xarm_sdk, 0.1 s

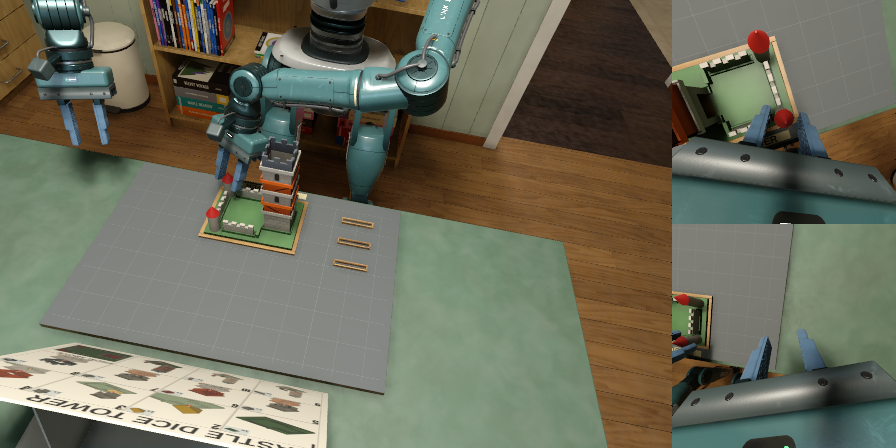R 427 -381 956, 37 13 -92, 34 -94 0, 38. L 381 -144 865, 29 -18 -94, -50 -86 1, 38. Base. Camera 982 109 1520, -64 -2 -77, -16 98 10
right.set_servo_cartesian([427.3, -381.0, 955.7, 180.0, -22.9, 19.8])
right.set_gripper_position(292)
left.set_servo_cartesian([380.8, -144.3, 865.2, 179.2, -20.0, -29.9])
left.set_gripper_position(293)
base.move(0.0, 0.0, 0.0)

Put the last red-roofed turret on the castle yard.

right.set_servo_cartesian([427.3, -380.9, 955.5, 180.0, -22.9, 19.8])
left.set_servo_cartesian([380.8, -144.3, 874.2, 179.2, -20.0, -29.9])
base.move(-0.1, -0.2, 0.0)
